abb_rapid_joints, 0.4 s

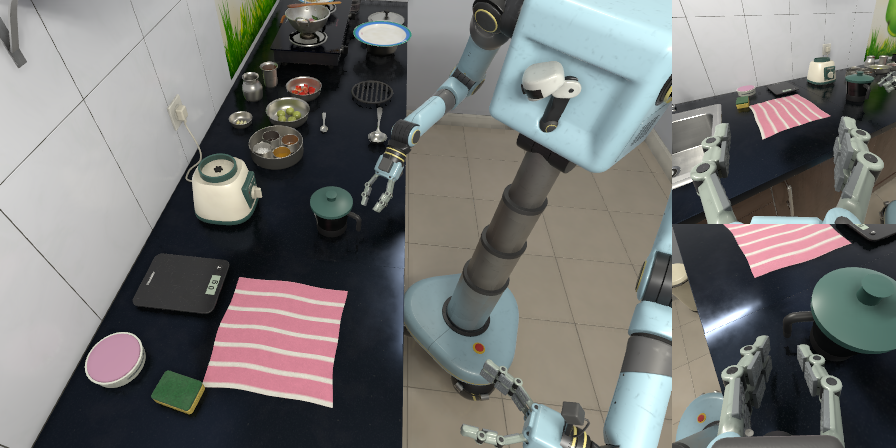R joints -31 22 120 27 -38 -13, 359 -266 96, 73 23 -65, 32 -95 1, 31. L joints 42 22 26 104 -89 64, 603 272 211, 36 -93 -7, -93 -35 -12, 104. Torso joints 613. Camera 940 308 941, -41 -52 -75, -79 62 0
T_ROB_R: MoveAbsJ [-31.0,21.8,120.2,27.3,-38.1,-12.5], vmax, fine, tool0;
T_ROB_R: g_MoveTo 31.5;
T_ROB_L: MoveAbsJ [41.6,22.4,26.3,103.7,-88.8,63.8], vmax, fine, tool0;
T_ROB_L: g_MoveTo 104.0;
Set_torso [613.4];

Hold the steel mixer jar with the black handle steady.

T_ROB_R: MoveAbsJ [-25.0,15.2,111.6,26.8,-37.2,-18.4], vmax, fine, tool0;
T_ROB_L: MoveAbsJ [41.6,22.4,26.4,103.8,-88.8,63.8], vmax, fine, tool0;
